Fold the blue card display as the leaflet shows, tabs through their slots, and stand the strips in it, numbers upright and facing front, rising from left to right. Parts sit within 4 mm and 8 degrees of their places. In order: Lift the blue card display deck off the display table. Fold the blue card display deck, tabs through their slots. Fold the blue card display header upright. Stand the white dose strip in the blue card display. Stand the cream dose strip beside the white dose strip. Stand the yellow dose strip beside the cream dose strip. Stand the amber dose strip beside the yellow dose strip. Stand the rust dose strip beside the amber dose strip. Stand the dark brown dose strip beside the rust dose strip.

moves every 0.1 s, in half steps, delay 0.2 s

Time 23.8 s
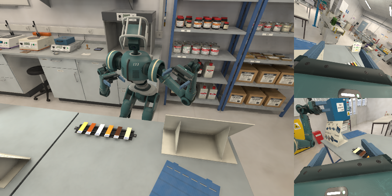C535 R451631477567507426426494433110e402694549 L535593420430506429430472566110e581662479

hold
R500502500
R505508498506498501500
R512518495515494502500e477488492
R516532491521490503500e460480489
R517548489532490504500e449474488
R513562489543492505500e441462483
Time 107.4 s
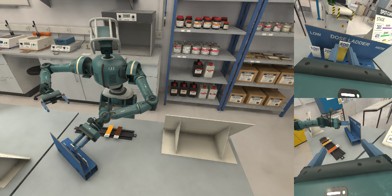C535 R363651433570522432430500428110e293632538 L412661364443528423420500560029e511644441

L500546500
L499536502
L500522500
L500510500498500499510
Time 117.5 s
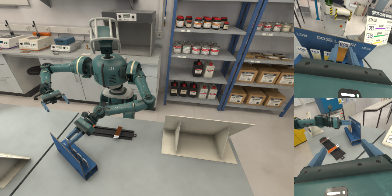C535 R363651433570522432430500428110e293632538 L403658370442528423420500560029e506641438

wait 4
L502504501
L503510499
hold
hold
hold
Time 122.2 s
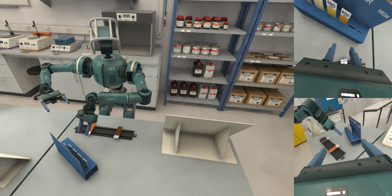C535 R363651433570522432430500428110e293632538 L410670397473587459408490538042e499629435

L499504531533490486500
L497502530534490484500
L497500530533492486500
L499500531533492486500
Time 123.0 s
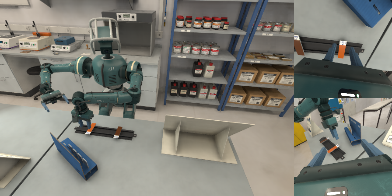C535 R363651433570522432430500428110e293632538 L409671410495600505402494520042e483626433

L498524524526492489500
L498538515517496494500
L500542504e495516502
L500528500
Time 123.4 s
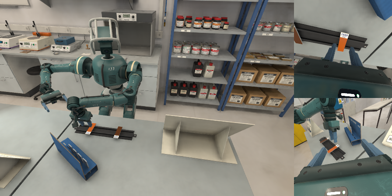C535 R363651433570522432430500428110e293632538 L409674416503596526401499514042e476628433

L500512500
L500504500
hold
hold
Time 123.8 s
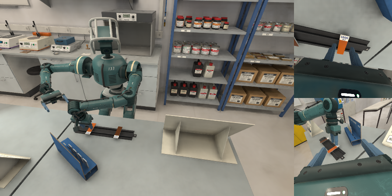C535 R363651433570522432430500428110e293632538 L409679417503596528401499514042e475631433

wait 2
L500510500
L500522500500498500500
L501526498
L501522498
L500522500498500499500
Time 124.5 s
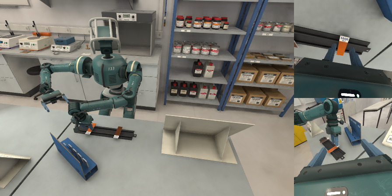C535 R363651433570522432430500428110e293632538 L409681416503596527401499514042e475632433

L500526500
L500520500
L500510500
hold
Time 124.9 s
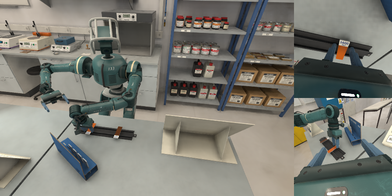C535 R363651433570522432430500428110e293632538 L409686416503596527401500513042e475634433

hold
L500500500500500500479
hold
hold
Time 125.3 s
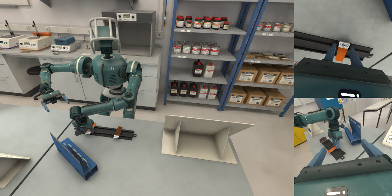C535 R363651433570522432430500428110e293632538 L409688416503596527401500513042e475635434

hold
hold
hold
L500478500495502502500
L499454497488504505500
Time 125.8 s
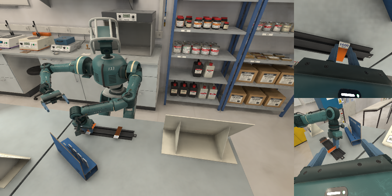C535 R363651433570522432430500428110e293632538 L409688416503596527401500513029e475635434

L499438490481506510500
L497438485474506511490e525460496
L495452479470508513500e527464497
L495468477468510512500
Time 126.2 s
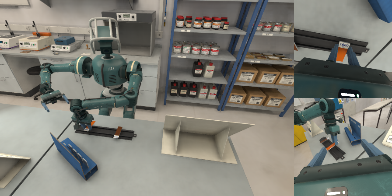C535 R363651433570522432430500428110e293632538 L409678415499599516401497517029e478631433

L495478477470510513500
L494478474467508514500
L494478474466508516500
L494478474467510514500
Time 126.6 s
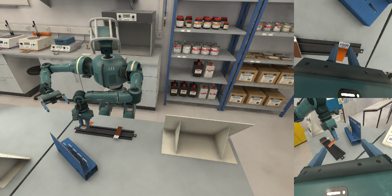C535 R363651433570522432430500428110e293632538 L408671410490599493403492525029e484625433

L494478474467510514500
L494478474467508514500
L495480477467508514500
L495480477468508512500
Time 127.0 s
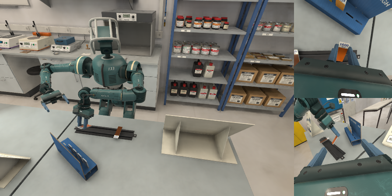C535 R363651433570522432430500428110e293632538 L406666404479593469406490534029e491624433

L493484476468510512500
L493484476467510514500
L495486477467510514500
L495486477467508514500
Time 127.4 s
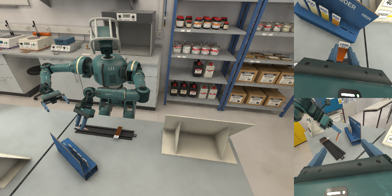C535 R363651433570522432430500428110e293632538 L405662399468580450410490542029e497624434

L495488477467508514500
L494490478467510514500
L495488479467510514500
L495488481469510515500
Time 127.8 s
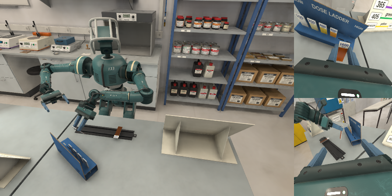C535 R363651433570522432430500428110e293632538 L404659393457562434414493550029e502628435

L493488480469508515500
L490488476467508514500
L478492461474508511500
L465498447482506508500
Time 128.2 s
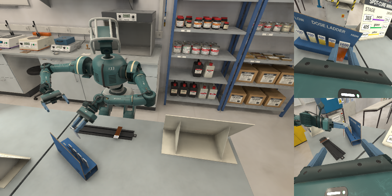C535 R363651433570522432430500428110e293632538 L402656389446540425418497557029e506633437

L463502447e460506489
L469504460496500503500e466498491
L483504477e478500495
L495508493
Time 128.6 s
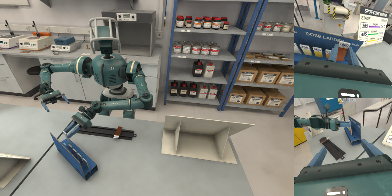C535 R363651433570522432430500428110e293632538 L396656379442528423420500560029e502638436

hold
L502502501
hold
L500502500
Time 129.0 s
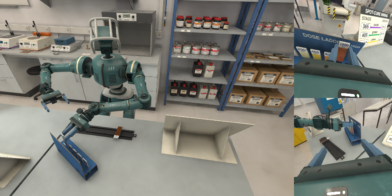C535 R363651433570522432430500428110e293632538 L395657377442528423420500560029e500638436

hold
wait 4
L500506500
L499512502
L499510502
